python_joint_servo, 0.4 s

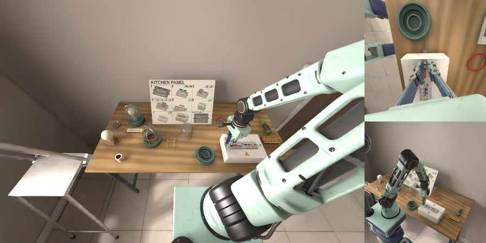R joints 68 24 52 137 -37 34 -90, 333 -120 96, 0 -2 -100, 97 24 0, 15. Torso joints 415. Base. Head 0 50. Camera -3 135 687, 64 0 -77, 0 -100 0
arm.servo_j([1.189, 0.412, 0.914, 2.383, -0.641, 0.589, -1.577])
arm.gripper.move(0.015)
torso.move(0.415)
base.move(0.000, 0.000, 0.000)
head.move(-0.001, 0.878)

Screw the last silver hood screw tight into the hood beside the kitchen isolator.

arm.servo_j([1.181, 0.416, 0.907, 2.383, -0.649, 0.585, -1.569])
